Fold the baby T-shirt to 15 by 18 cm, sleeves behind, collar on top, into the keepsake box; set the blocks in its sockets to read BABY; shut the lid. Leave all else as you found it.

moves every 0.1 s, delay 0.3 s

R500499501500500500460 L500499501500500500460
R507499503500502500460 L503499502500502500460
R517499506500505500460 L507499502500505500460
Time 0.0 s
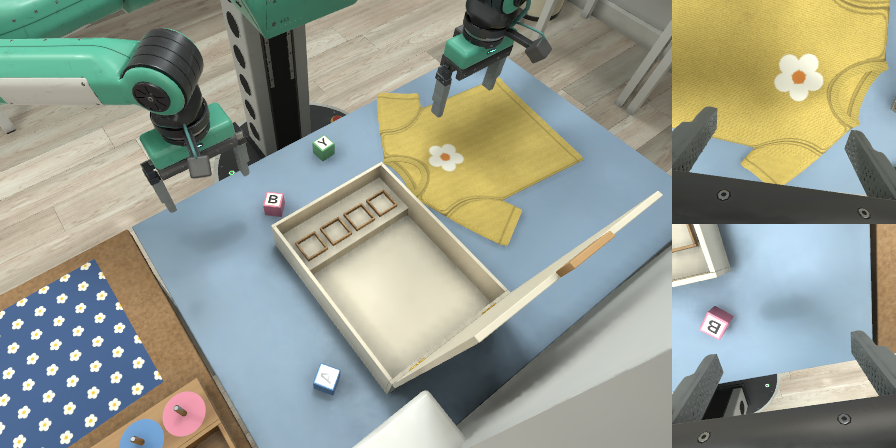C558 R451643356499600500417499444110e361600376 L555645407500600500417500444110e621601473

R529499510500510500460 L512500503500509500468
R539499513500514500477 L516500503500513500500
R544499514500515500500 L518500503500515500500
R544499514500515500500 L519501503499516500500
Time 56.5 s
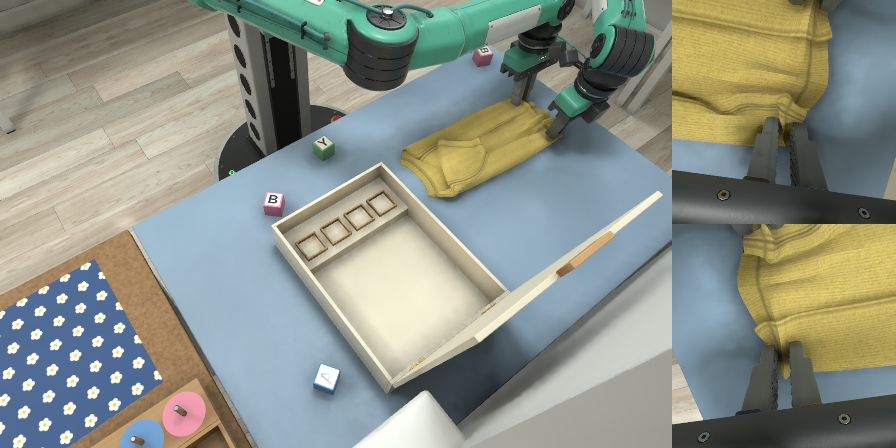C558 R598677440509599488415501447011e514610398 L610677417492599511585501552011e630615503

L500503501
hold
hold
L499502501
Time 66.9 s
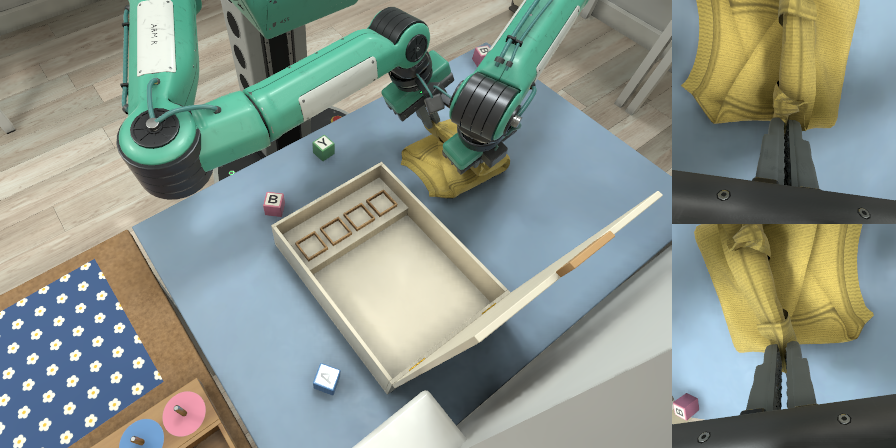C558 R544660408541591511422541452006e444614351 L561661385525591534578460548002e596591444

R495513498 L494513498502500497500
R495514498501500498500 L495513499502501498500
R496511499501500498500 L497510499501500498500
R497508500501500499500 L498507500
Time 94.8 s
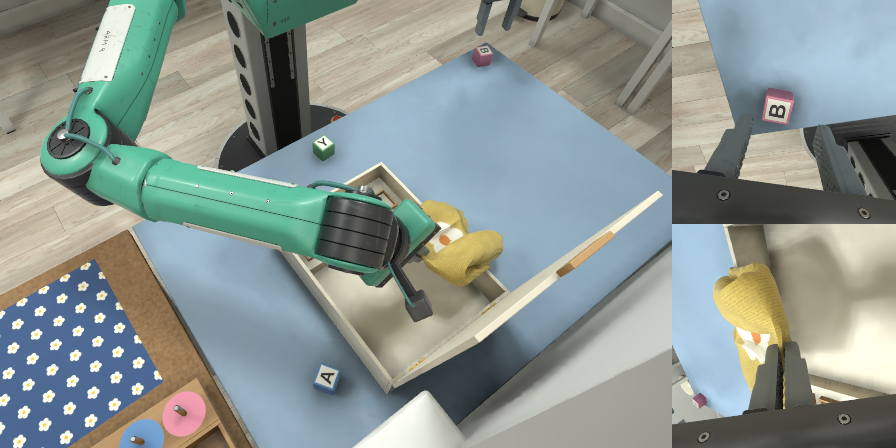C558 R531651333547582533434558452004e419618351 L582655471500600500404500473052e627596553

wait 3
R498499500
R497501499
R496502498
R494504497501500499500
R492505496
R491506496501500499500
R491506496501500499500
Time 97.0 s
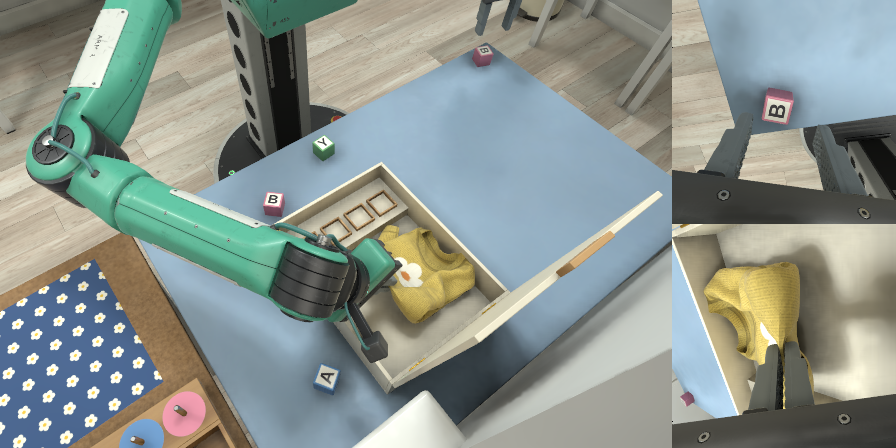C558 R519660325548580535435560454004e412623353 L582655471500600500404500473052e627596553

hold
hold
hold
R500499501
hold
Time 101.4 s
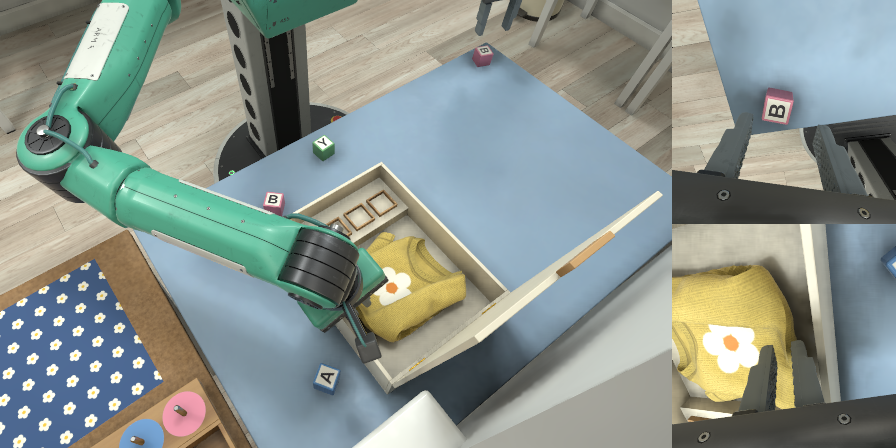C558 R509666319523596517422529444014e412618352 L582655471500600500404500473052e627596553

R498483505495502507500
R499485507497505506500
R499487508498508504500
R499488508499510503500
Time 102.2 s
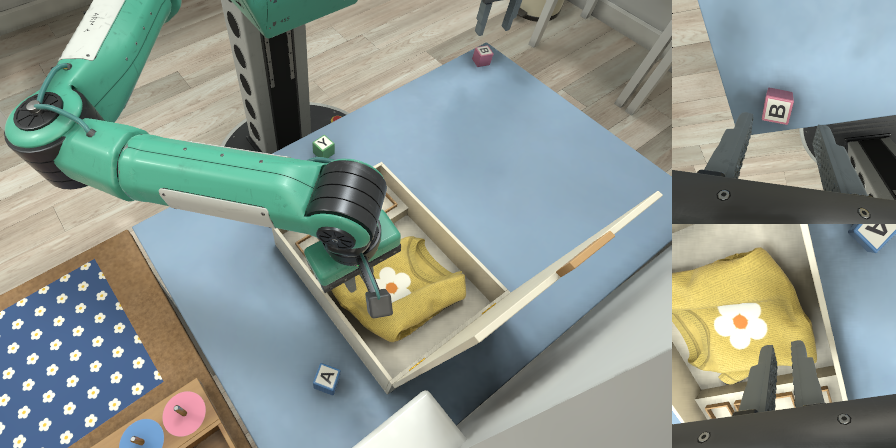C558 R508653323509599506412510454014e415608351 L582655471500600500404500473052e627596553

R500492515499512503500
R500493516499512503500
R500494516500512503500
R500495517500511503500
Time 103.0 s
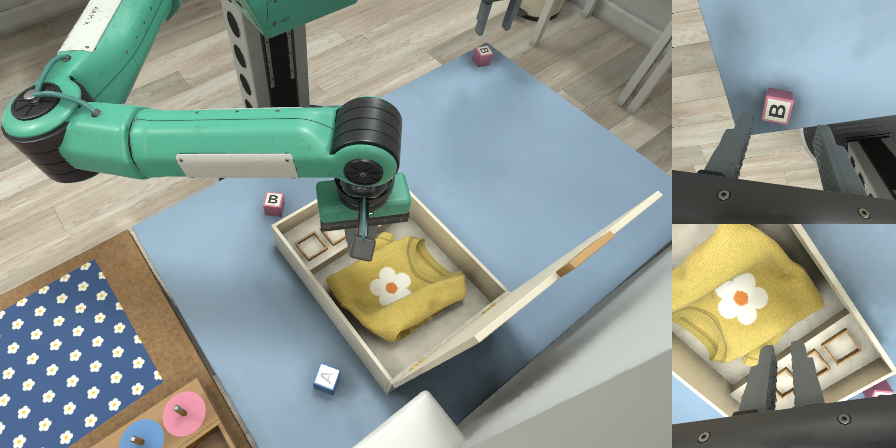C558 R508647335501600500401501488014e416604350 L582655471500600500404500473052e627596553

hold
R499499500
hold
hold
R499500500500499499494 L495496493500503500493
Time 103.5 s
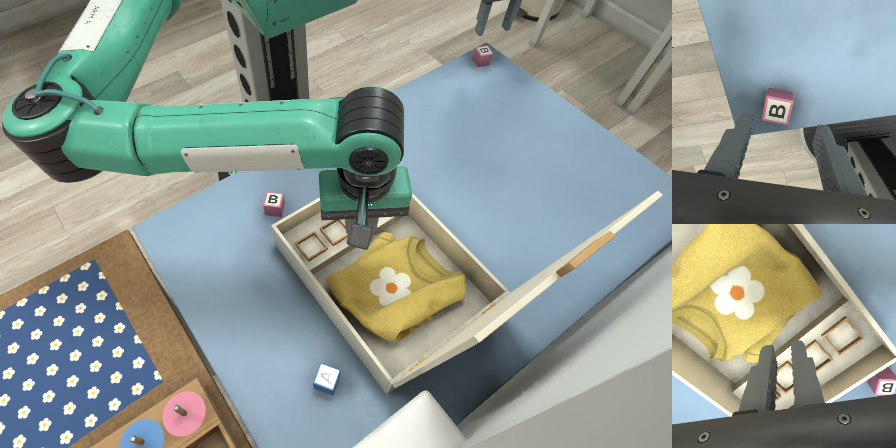C558 R508646337499600500400499493014e417604350 L582655471500600500404500473052e627596553

L490492484499506500500
R498501499501498498496 L486489474499508501493
R498502499502497497497 L482488467499510501493
R498502499501497497500 L480487464498512501493
R499502499501497498500 L480488464498512502493e503484452
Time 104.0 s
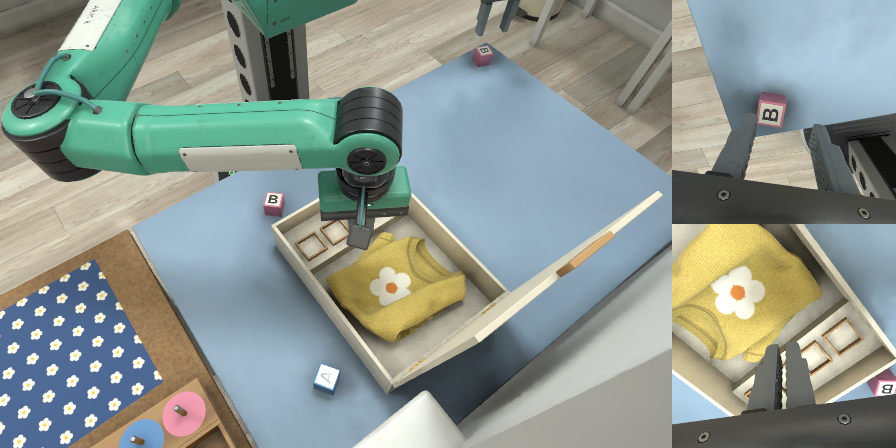C558 R508647337500600500400500492005e416604350 L580654467500600499403500477045e628595547

R499502499501497498500 L481489465498511501493
R499502499501497497500 L481490465498511501493
R498502499501497497500 L481491465498512501500
R498502499501497498500 L481491465498512501500
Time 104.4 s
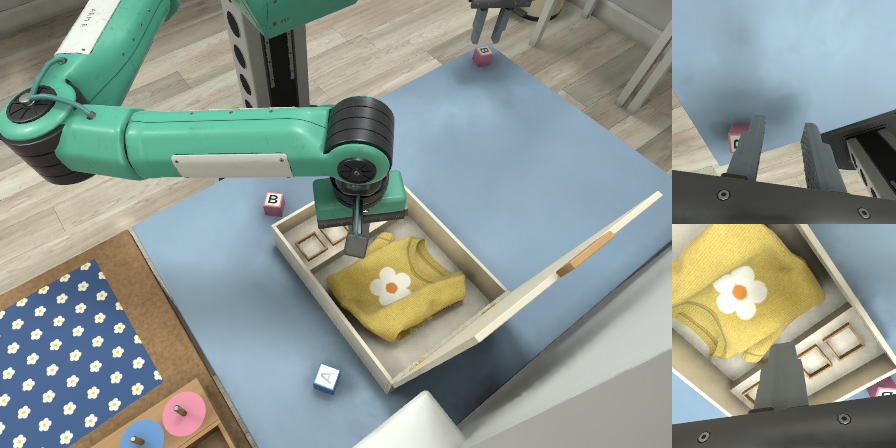C558 R508648336504600502401504487000e414605351 L572649452498600498400498494031e631588526

R499502499501496498500 L481493464498512502500
R500502500501497497500 L482495465498511502500e492494462
R499502500501497497500 L482495465498511501500
R499502500501497498500 L482495465497511501500
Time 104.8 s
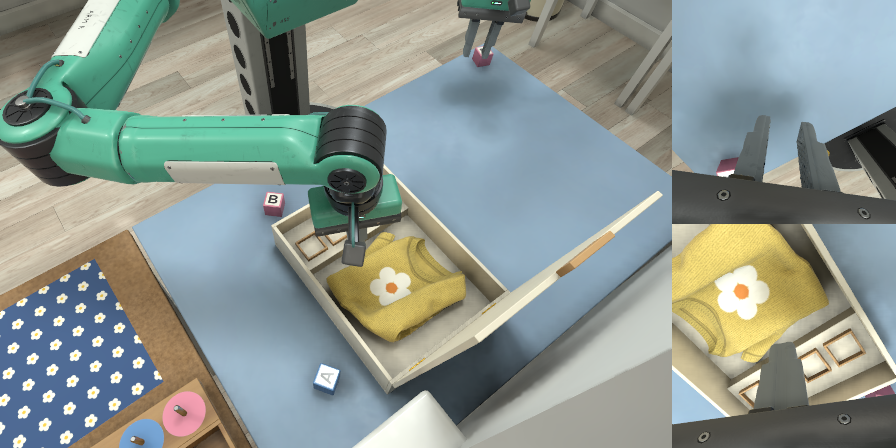C558 R508649336507600504402508483000e412607351 L565645438496600496401497510024e630584506

R499503500501497498500 L482498465497511501500
R500503500501496497500 L483499465498511501500
R499503499501496497500 L482499463498512501500
R499503499501496497500 L483500462497511500500e484502466
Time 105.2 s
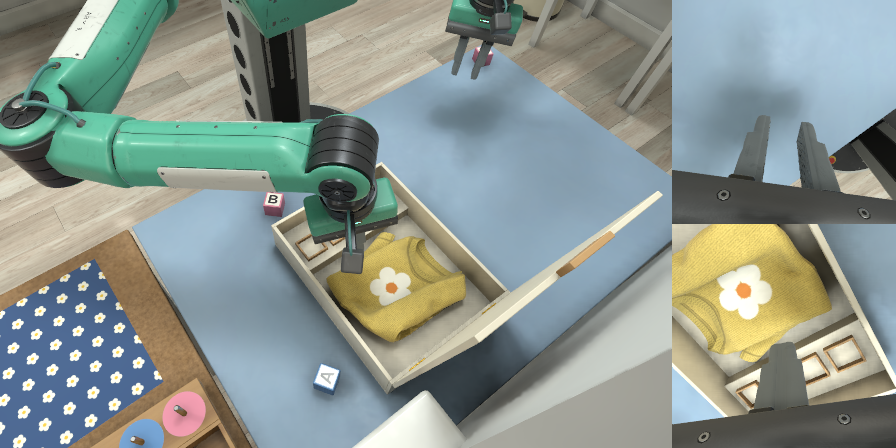C558 R507651335511599506403512478000e411608351 L556643420493600495404495529024e625582489

R499502500500496497500 L483502462497510500500e483503467
R499502500500496497500 L483502462497511501500e482505468
R500502499501496497500 L484503461497511501500
R500503499501496497500 L484504461497510500500
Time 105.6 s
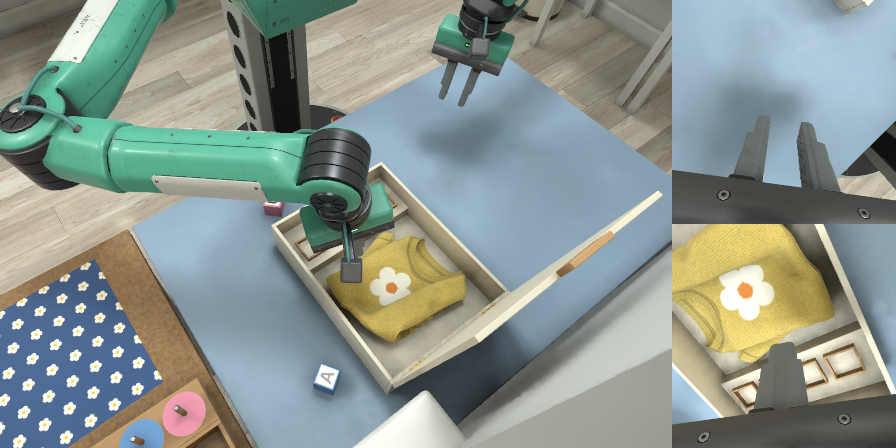C558 R507652334514599509405516473000e409610352 L549643405491599494410494544024e619583473

R500503500500496497500 L484505462497511500500
R500503501500495497500 L484506464496511501500
R500503501501495497500 L484507466496510501500
R500504500501496497500 L483508468497511500500e476509474
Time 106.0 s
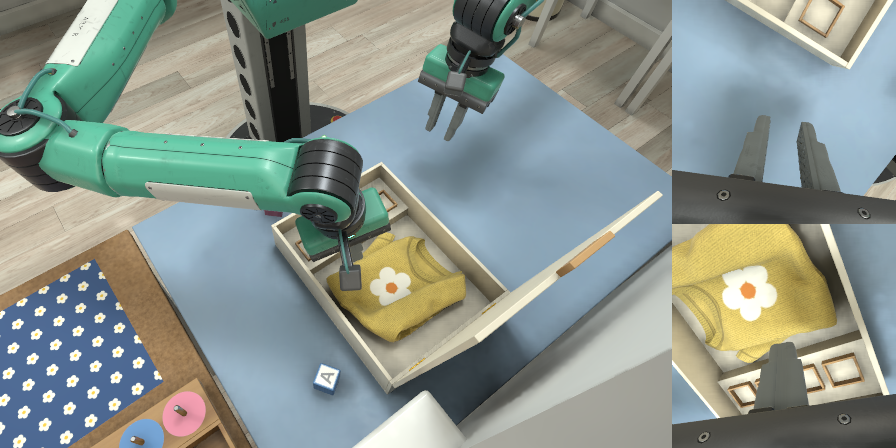C558 R507654334518598511408520467000e407611352 L542644387489599492419495558024e610586459

R501505500500496497500 L483508471497510500500e476508476
R501506501500496497500 L483511473497509501500e478512479
R502508502501496497500 L483518476497507501500e478515480
R502509501501496497500 L484524480498505500500
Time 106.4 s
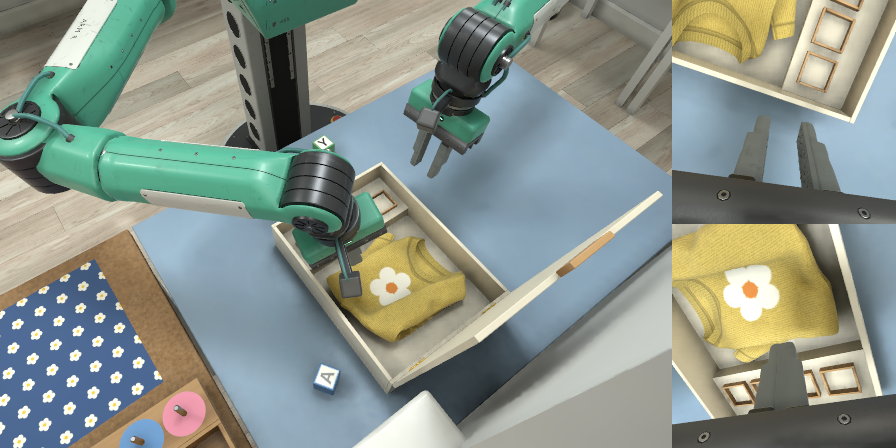C558 R507656333522597514412526461000e405613353 L533648369486598490431498573024e600590447

R501508501500497498500 L487523485498503500500
R501506501500498498500 L491518490498502501500
L495510497
hold
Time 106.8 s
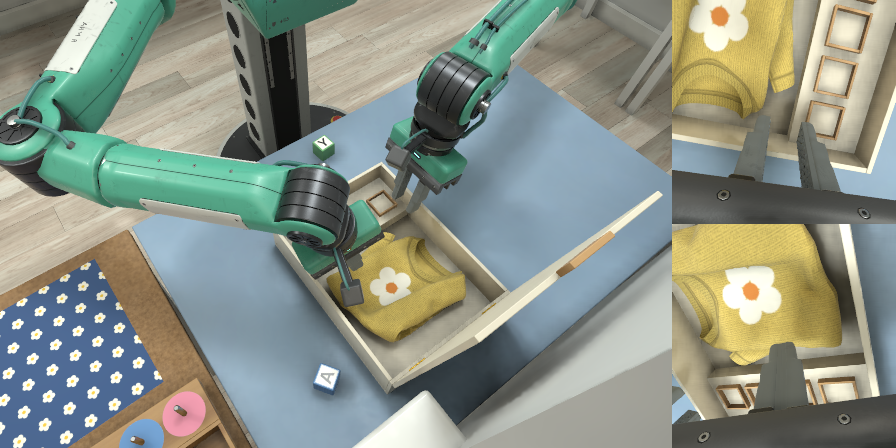C558 R507660333525595516415530456000e405615353 L526655359484598489439499579024e590596439

hold
hold
hold
hold
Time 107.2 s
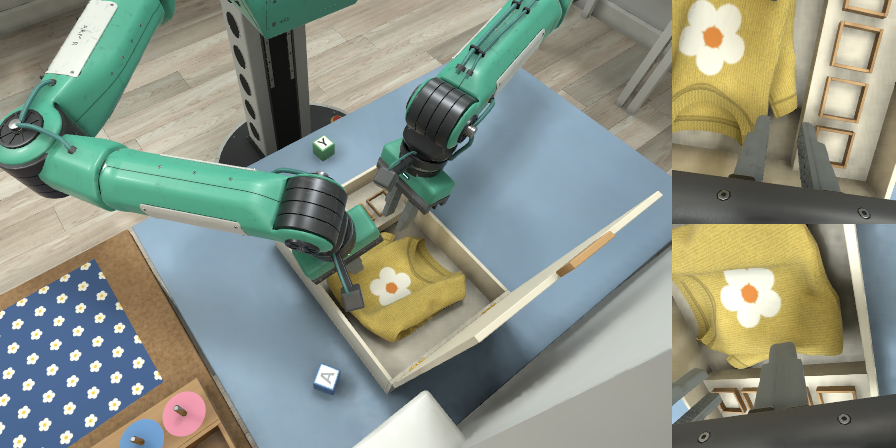C558 R508662333527595517417532454000e404616354 L523662355483598488442500581024e588599437

R501499502 L501498501
L502498502
hold
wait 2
R500501501 L497501500500500500493
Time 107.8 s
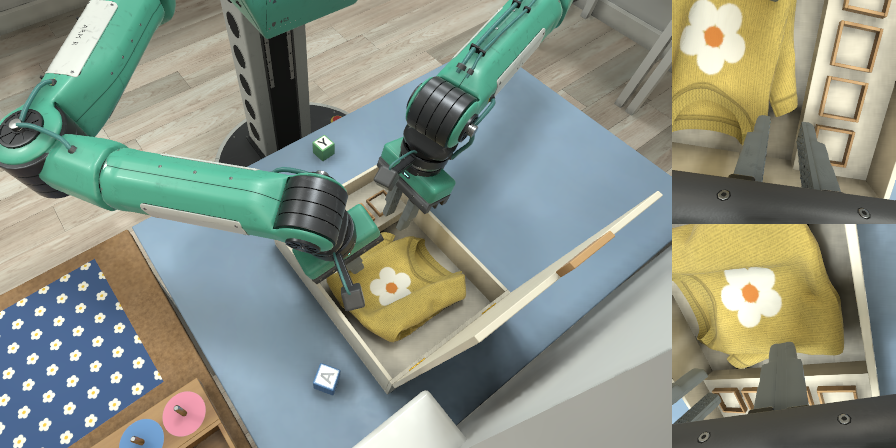C558 R508662333527595517417532454000e404616354 L523661355483598488442500581024e588599437

R500504501 L494503499
R500507501 L491505498500500499493
R501509501499500501500 L490507498
R501510501 L492508498500500500497
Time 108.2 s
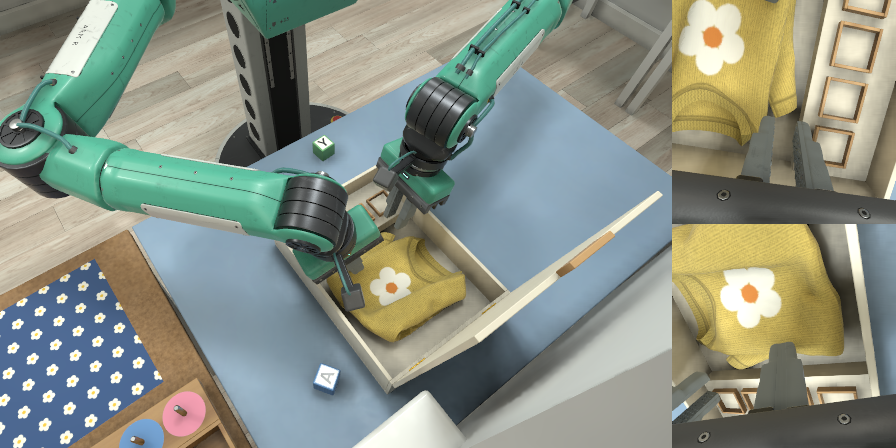C558 R508663333527595517417532454000e404616354 L522662355483598488442500581017e588600437

R501510502 L494508499
R501511502 L496509499500500500497
R501511502 L498510500
R501509501 L499509501e496502497
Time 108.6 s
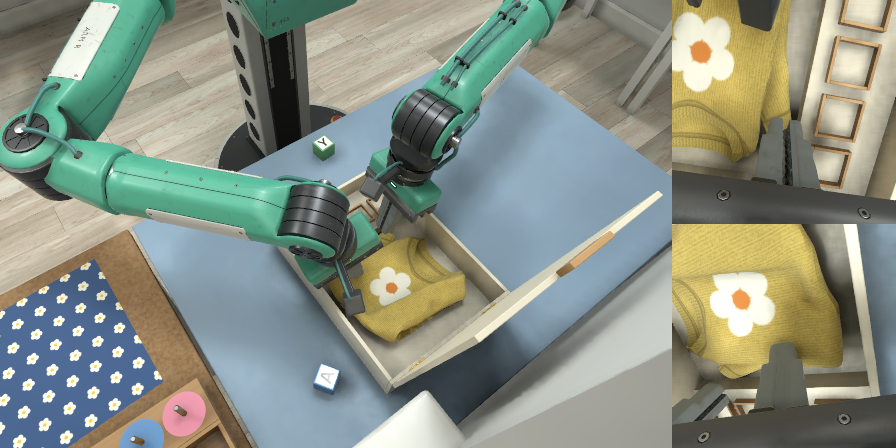C558 R508667333526595516417531454000e405618354 L519665353483598488441500581004e584601434

R501506501e502502500 L500506501e498502497
R500503502e501500500
Re501500500 L500500501
hold
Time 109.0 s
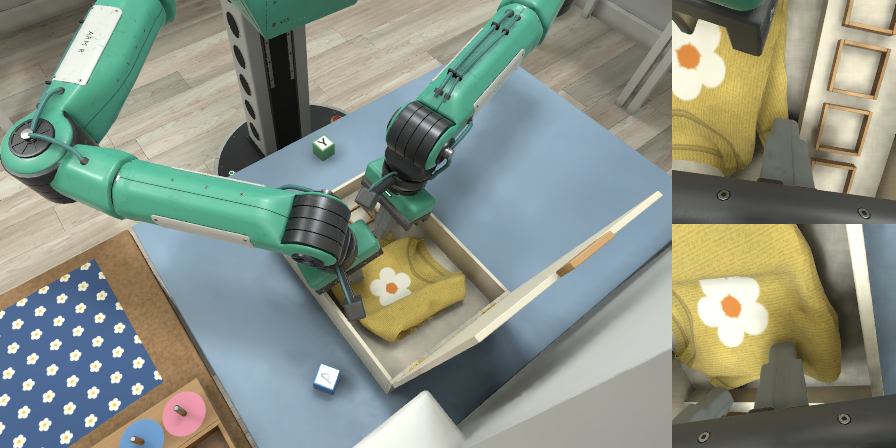C558 R508672333526595516417531454000e405620354 L518670353484598488442500581000e583603433

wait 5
R500500501
hold
hold
hold
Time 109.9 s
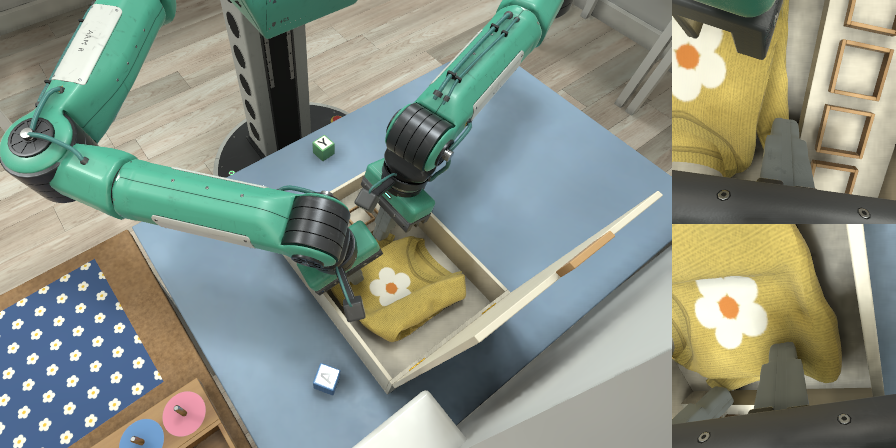C558 R508673334526595516417531454000e405620354 L517670353484598488441500581000e582604433

hold
hold
hold
R501500501
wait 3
L500502501
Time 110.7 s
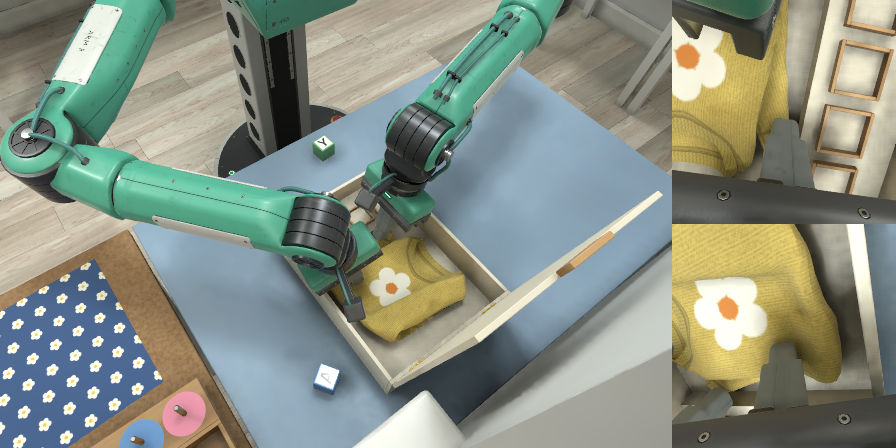C558 R508673334526595516417531454000e405620354 L517670353484598488441500581000e582604433

L500506501
L500507501
L499506501
hold
L500501502
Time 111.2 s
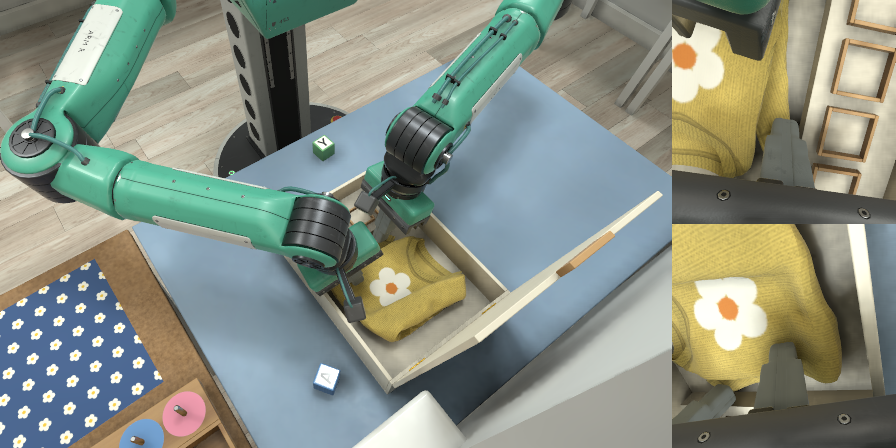C558 R508673334526595516417531454000e405620354 L517672353484598488441500581000e582605433

hold
L500499501
hold
R500500502 L500500501
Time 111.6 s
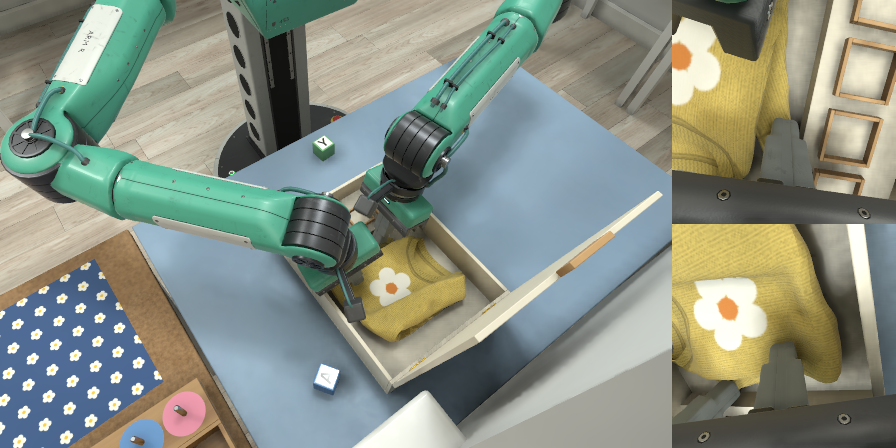C558 R508673334526595516417531454000e405620354 L517674353484598488441500581000e582606433

L500501501
R500499501 L499502501
L499503501
R501500501 L500503501
R501500501 L500503501
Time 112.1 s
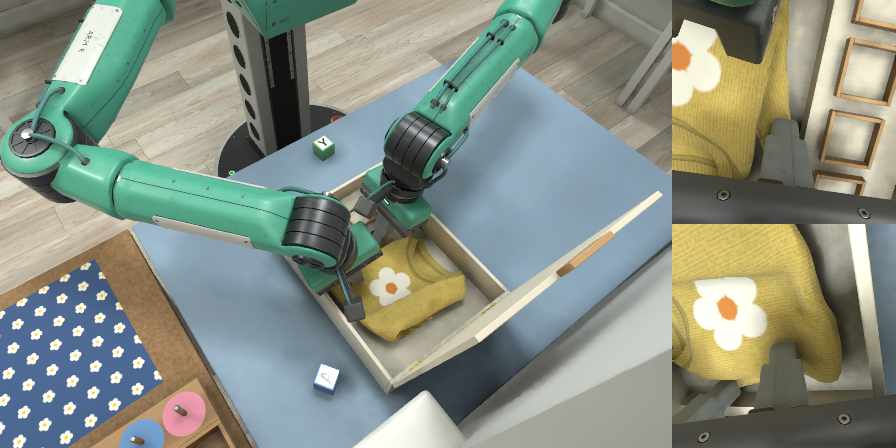C558 R508674334526595516417531454000e405620354 L517674352483598488441500581000e582606433

hold
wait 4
L502503500
L504502500
L506503500
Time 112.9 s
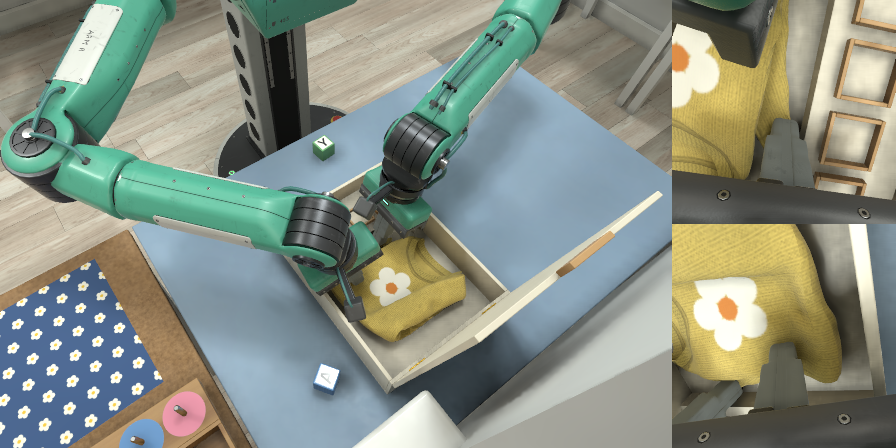C558 R508674334526595516417531454000e405620354 L517675352484598488441500581000e582607433

L508503500
L509503500
L509503500
L509504501500500500500
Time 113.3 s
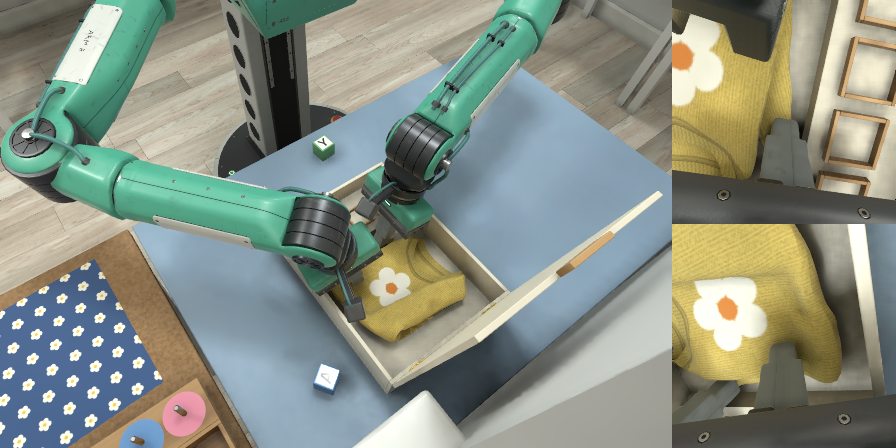C558 R508674334526595516417531454000e405620354 L518675352483598488442500581000e582607433

L509504502
L509504502
L508504503
L508504503
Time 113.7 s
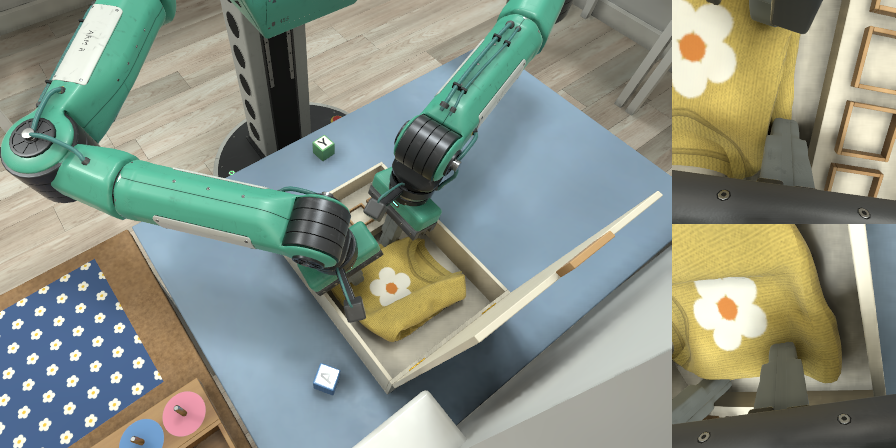C558 R508674334526595516417531454000e405620354 L520675352483598488442500581000e584607434

L507504503
hold
R500500501
L503504502
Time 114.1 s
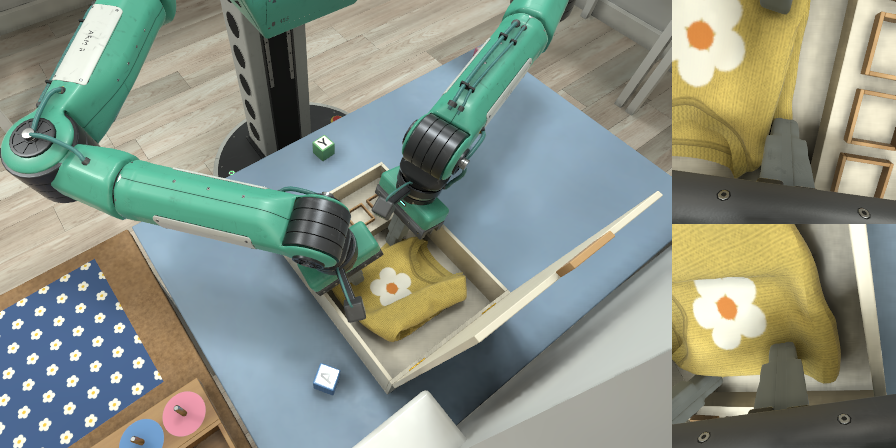C558 R508674334526595516417531454000e405620354 L523675352483598488442500581000e585607435

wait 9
L504504502
L507504502
L508504503
L508504504
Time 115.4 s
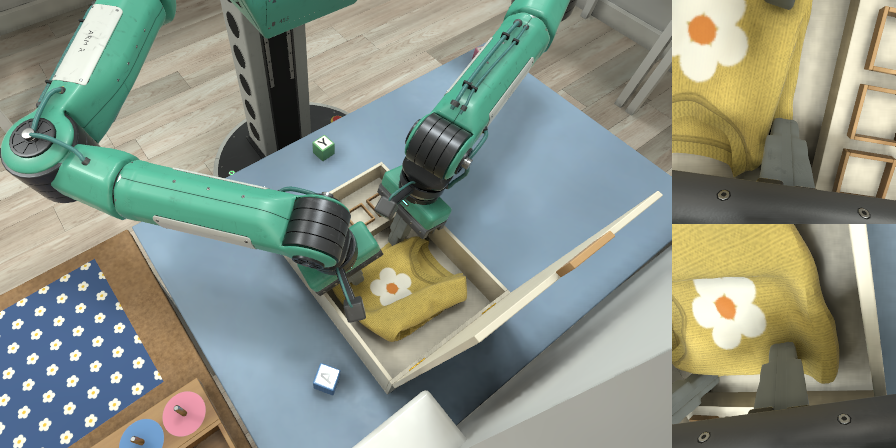C558 R508674334526595516417531454000e405620354 L524675352483598488442500581000e586607435

L507504504
L507505503
L506505503
hold
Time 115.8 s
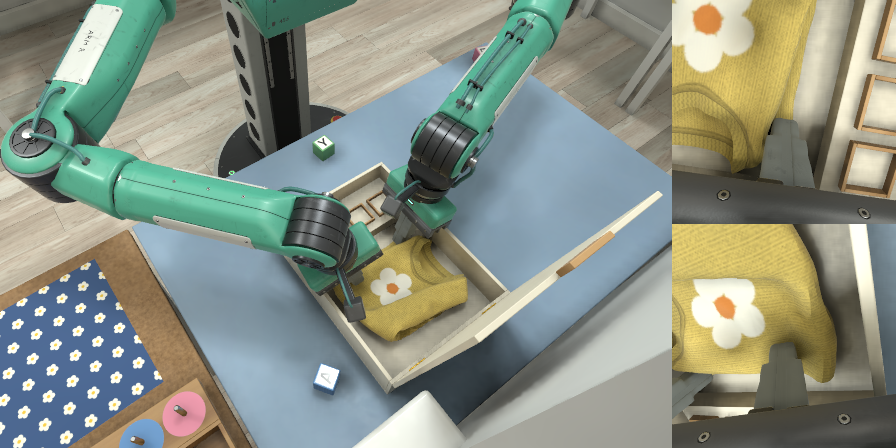C558 R508674334526595516417531454000e405620354 L526675353483598487442500581000e587607436

hold
R500494501 L502499502
R500487500 L502492503
R499479500500501501500 L501482503501499499500
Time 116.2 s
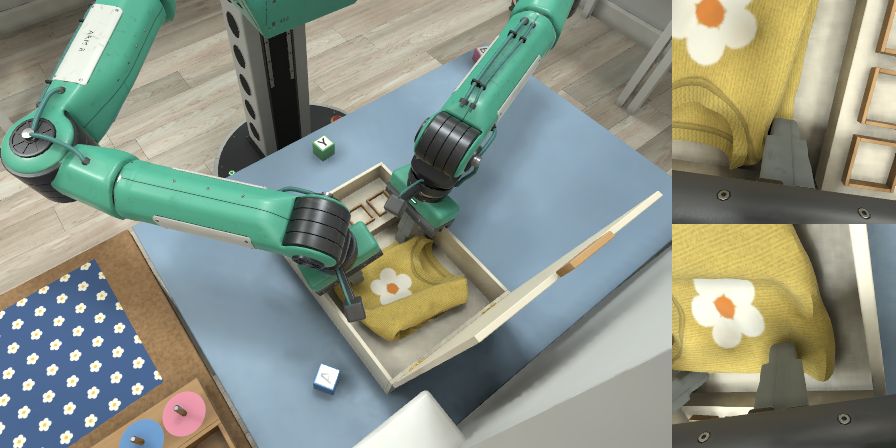C558 R508674334526595516417531454000e405620354 L527675353483598487442500581000e588608437

R499473502499501502500 L500473503501498499500
R498469503498502503500 L500469504501498499500
R497468503498504505500e505493498 L502469504501497499500e499481500
R497472504499505505500e506486497 L503472505501497499500
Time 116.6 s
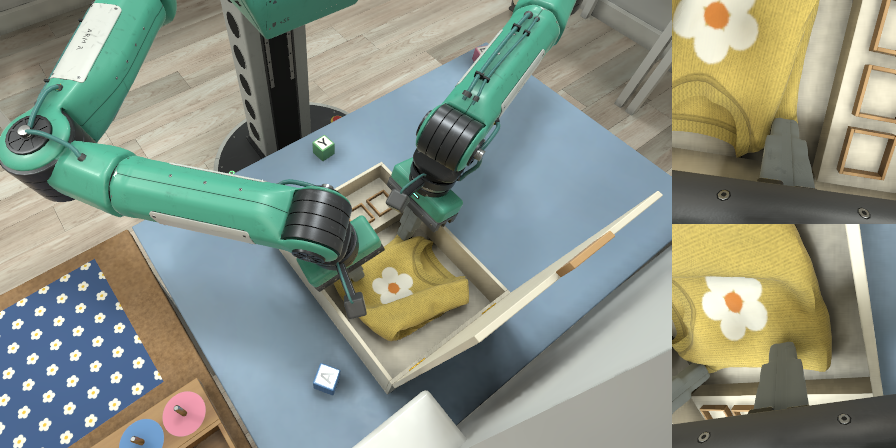C558 R508669333525595516416530454000e405618354 L528671353484598488441500581000e589606437

R497477505499505505500 L503476506502497499500
R495484505498507505500 L503482508502495499500
R494491507499510505500 L503487511502494499500
R493494509500512505500 L503490516502493498500
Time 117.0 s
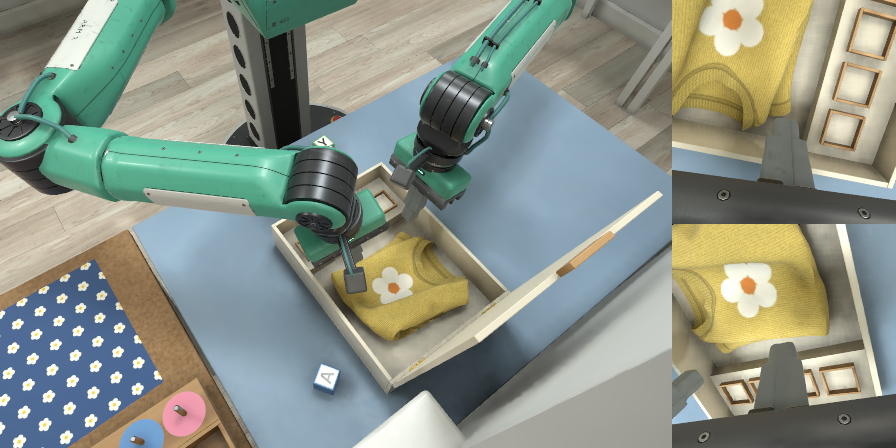C558 R507655334520597512412523459000e406613353 L529657355486598490437499578000e589597438

R491494510499513505500 L504491521502492498500
R489494512499513504500 L504492526502492499500
R488495514499512504500 L504493529503493499500
R486497515500512505500 L505494533503493499500
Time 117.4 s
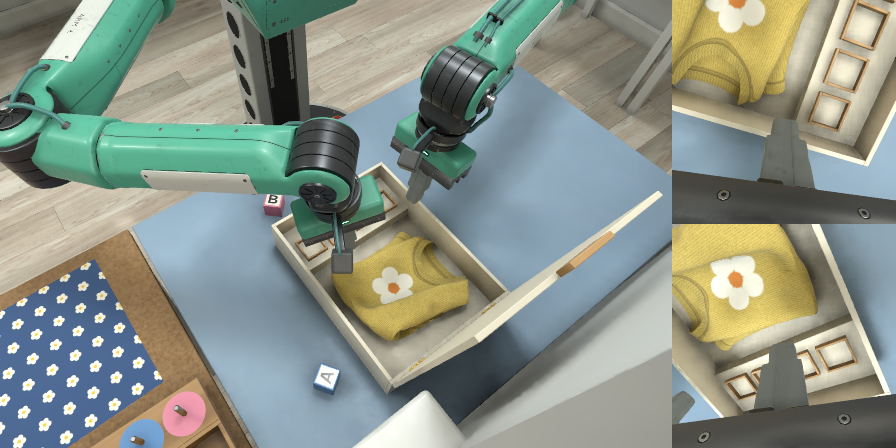C558 R504651337514599509406516471000e406609352 L530652359489599491431499573000e591593439

R485498516500512505500 L506495535502493499500e516490516
R488499514500510504500 L505497530502494499500
R491499511500507502500 L503498523502496499500
R495499506500504501500 L501500513
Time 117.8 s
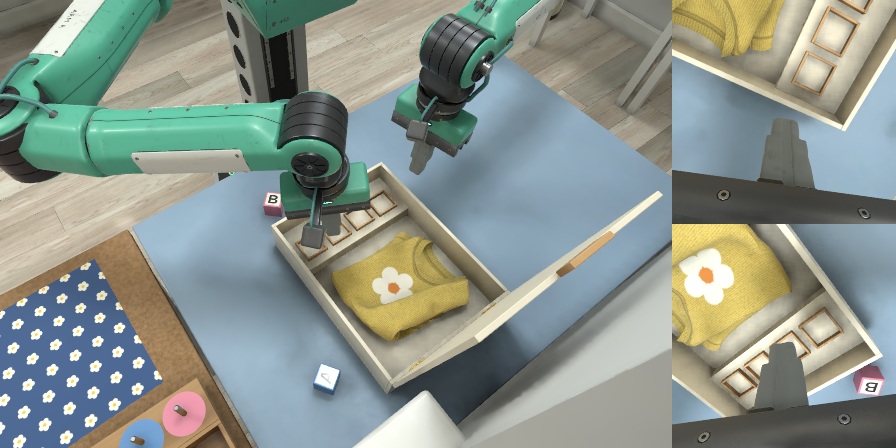C558 R499649342509599505401510490000e402607353 L532649372492599494423498564000e598590445

hold
hold
L501499501500499500500
hold
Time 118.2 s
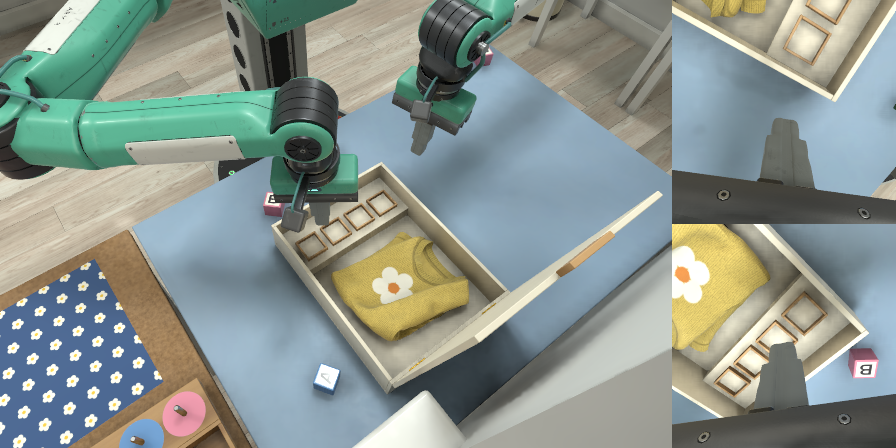C558 R495649346506600504400506502000e399607354 L533649381493600495419497559000e602587450

hold
R504499500500502501540 L504499509500498500540
R507499499499504501540 L509500518501496500540
R512499498499507501540 L515500527501493499540
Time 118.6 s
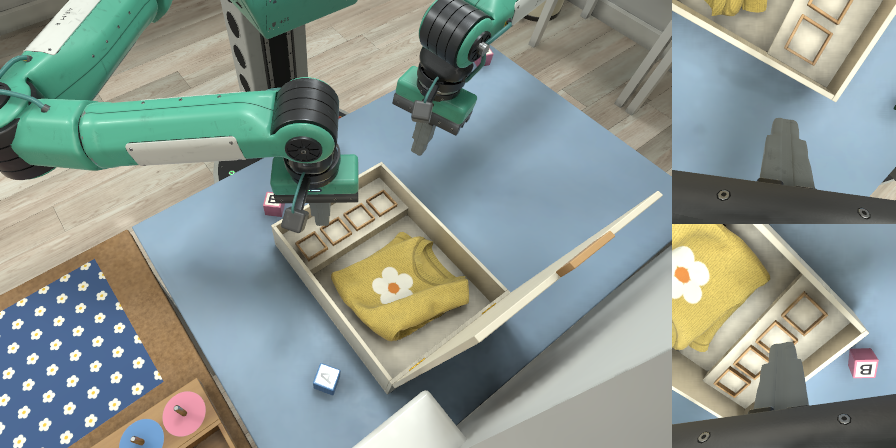C558 R495649346506600504400506502000e399607354 L533649381493600495419497558000e602587450

R515499497499509501540 L518499534501491499531
R516499497499510501523 L519499537501490499500e520494527
R516499497499510501500 L520499537501490499500
R516499497500510501500 L519499536501490499500
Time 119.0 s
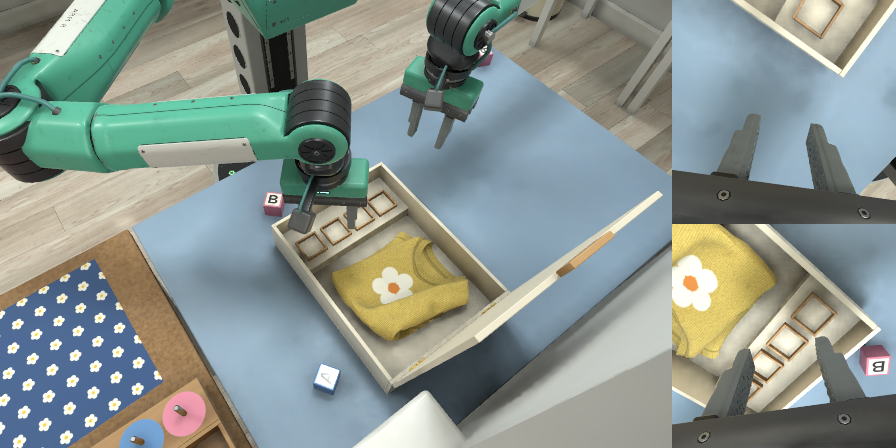C558 R499649345505600503401504510063e403607353 L538649390495600496414498551050e607586455

R517500497500510502500 L520500537502490499500
R518500498499509502500 L520500537502490499500
R518500498499509501500 L520499536502490499500
R517500498499510501500 L519499536502490499500e514496533
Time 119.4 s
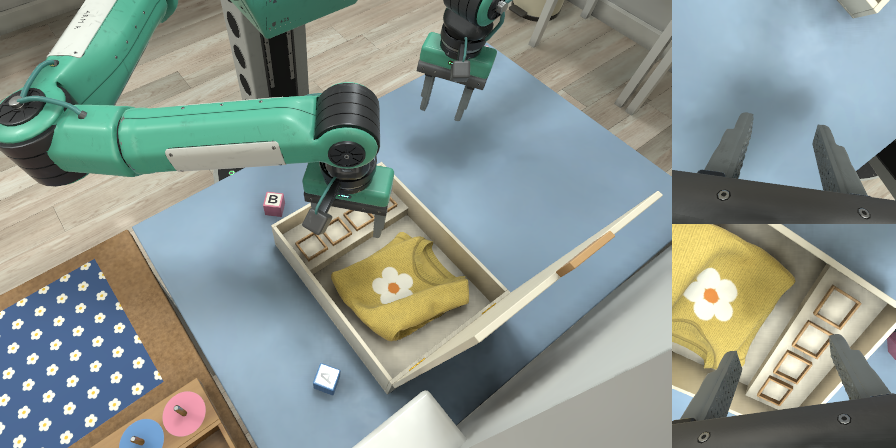C558 R506649343503600502403503525076e410607351 L547649406497600497407498537052e616584468

R517500498499510501500 L519500537502490499500
R518500498499510501500 L519500536501490499500
R519500498499510501500 L519500536501490499500
R520501498500510500500 L520500537501490499500
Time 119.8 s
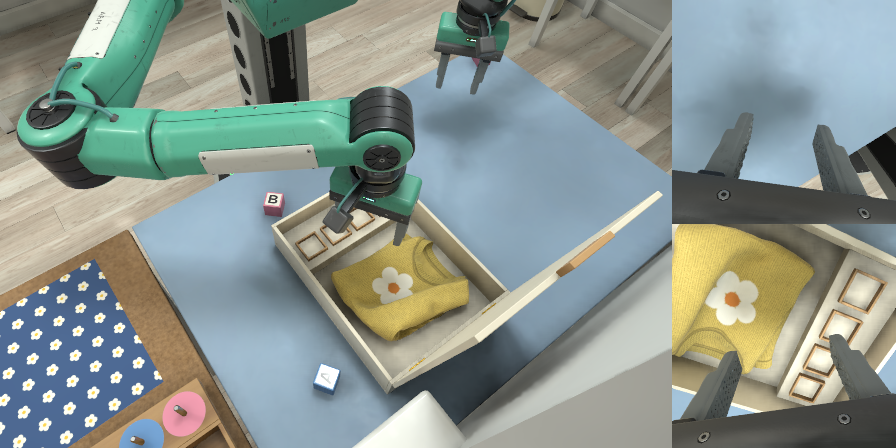C558 R514650342501600500408501539076e419606350 L556649422499600499402499522052e623583483

R521501499500510500500 L521501537501491500500
R523501499500510500500 L521503537501491500500
R524502499500510500500 L521504538500490500500e504508550
R523503499499510500500 L520505538500491500500e501509551
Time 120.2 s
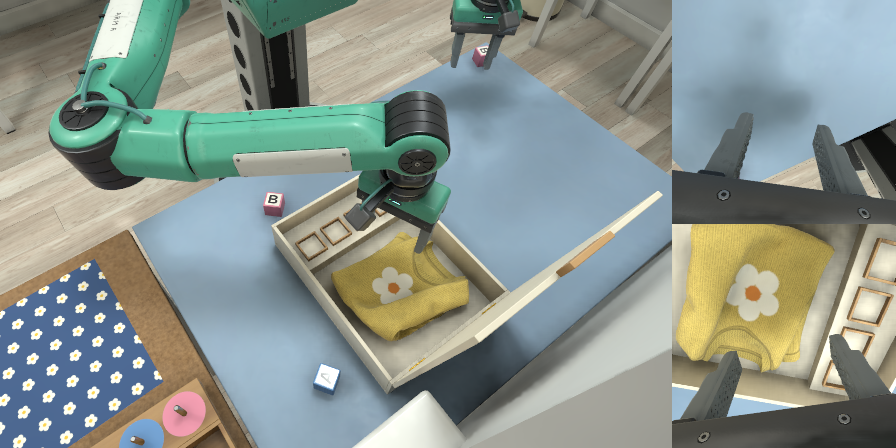C558 R523651341500600500415500553076e429606350 L565649438500600499400500507052e629585501

R521504500499511500500 L519506537500491500500e498511551
R520505500500511499500 L518508534501490500500
R517508499500510499500 L516509532501491499500
R514514499500510500500 L514512529500492499500
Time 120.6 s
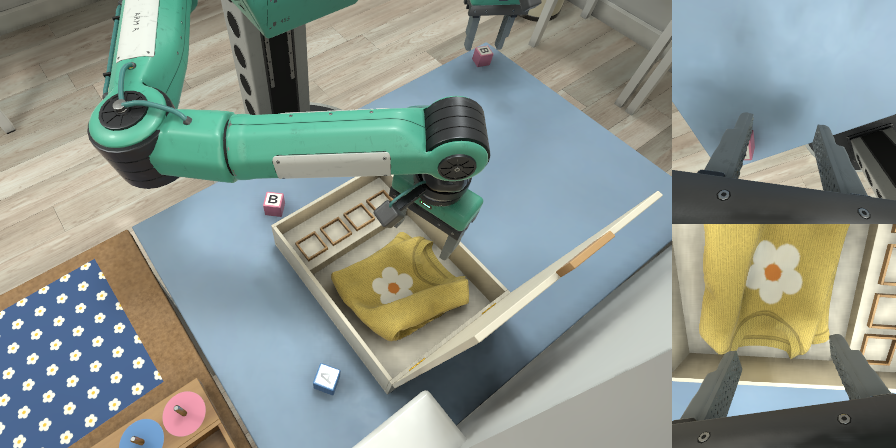C558 R533652340499600500425500566076e440606350 L574652454500600499400499493052e631589525

R511519500500509500500 L512516526500492500500
R507522500499507500500 L509517519501494500500
R503521500499505499500 L505515512501496499500
R501514500500503499500 L502509506
